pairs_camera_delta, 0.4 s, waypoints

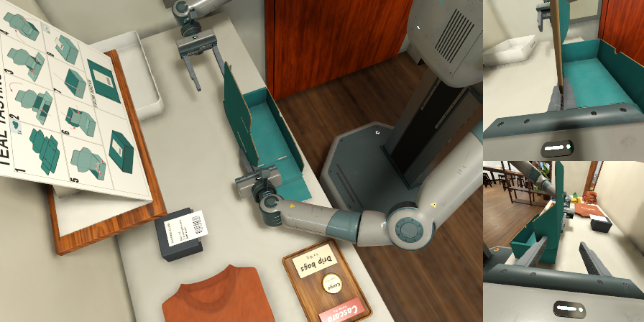R -96 -258 1195, 37 92 -11, -93 36 -11, 84. L 8 -27 1185, -31 -63 72, 93 -34 10, 3. Base. Camera 1887, -7 -45 -89

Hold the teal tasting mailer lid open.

R: position x=+31 y=+28 z=-60 rotation rx=-0.2 ry=-0.3 rz=-0.9 grip=+1 | L: position x=-1 y=+3 z=+4 rotation rx=-0.8 ry=-0.1 rz=-1.1 grip=-3 | base forward=+0 left=+0 turn_left=+0.0
